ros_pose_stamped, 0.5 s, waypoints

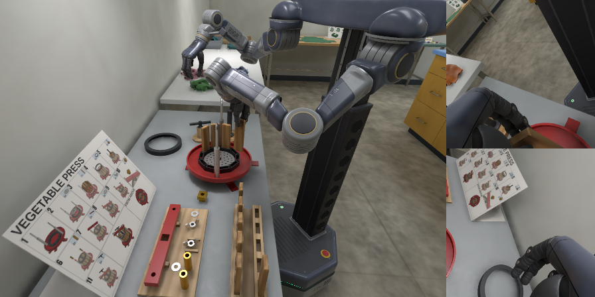R 397 -380 361, 0 0 -100, 97 26 0, 27, tips 15 26 125, 24 68 126, 6 68 125, -10 41 66, -21 39 60. L 335 -84 255, -1 1 -100, 89 45 0, 7, tips 15 -36 124, 24 -57 126, 6 -58 125, -10 -42 56, -22 -41 51. Base. Camera 755 598 666, -38 -74 -55, -89 45 1
right_pose: {position: {x: 0.3968, y: -0.3797, z: 0.3609}, orientation: {x: 0.610, y: 0.792, z: 0.001, w: 0.001}}
right_gripper: {position: 0.0273}
right_thumb: {thumb_x: 0.0150, thumb_y: 0.0256, thumb_z: 0.1246}
right_index: {index_x: 0.0239, index_y: 0.0681, index_z: 0.1257}
right_middle: {middle_x: 0.0062, middle_y: 0.0677, middle_z: 0.1253}
right_ring: {ring_x: -0.0098, ring_y: 0.0405, ring_z: 0.0656}
right_little: {little_x: -0.0214, little_y: 0.0389, little_z: 0.0598}
left_pose: {position: {x: 0.3348, y: -0.0840, z: 0.2545}, orientation: {x: -0.524, y: -0.852, z: -0.001, w: 0.005}}
left_gripper: {position: 0.0068}
left_thumb: {thumb_x: 0.0149, thumb_y: -0.0358, thumb_z: 0.1241}
left_index: {index_x: 0.0235, index_y: -0.0572, index_z: 0.1256}
left_middle: {middle_x: 0.0060, middle_y: -0.0580, middle_z: 0.1248}
left_ring: {ring_x: -0.0105, ring_y: -0.0423, ring_z: 0.0558}
left_little: {little_x: -0.0219, little_y: -0.0414, little_z: 0.0507}
base: {forward: 0.0000, left: 0.0000, turn_left: 0.000}

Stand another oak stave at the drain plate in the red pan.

right_gripper: {position: 0.0274}
right_thumb: {thumb_x: 0.0151, thumb_y: 0.0258, thumb_z: 0.1247}
right_middle: {middle_x: 0.0062, middle_y: 0.0682, middle_z: 0.1252}
right_ring: {ring_x: -0.0098, ring_y: 0.0405, ring_z: 0.0657}
right_little: {little_x: -0.0208, little_y: 0.0393, little_z: 0.0591}
left_pose: {position: {x: 0.3120, y: -0.1544, z: 0.2271}, orientation: {x: -0.663, y: -0.749, z: 0.001, w: 0.000}}
left_gripper: {position: 0.0000}
left_thumb: {thumb_x: 0.0177, thumb_y: -0.0554, thumb_z: 0.1168}
left_index: {index_x: 0.0218, index_y: -0.0469, index_z: 0.1218}
left_middle: {middle_x: 0.0061, middle_y: -0.0493, middle_z: 0.1209}
left_ring: {ring_x: -0.0107, ring_y: -0.0426, ring_z: 0.0556}
left_little: {little_x: -0.0212, little_y: -0.0409, little_z: 0.0515}
base: {forward: -0.0001, left: 0.0001, turn_left: 0.000}
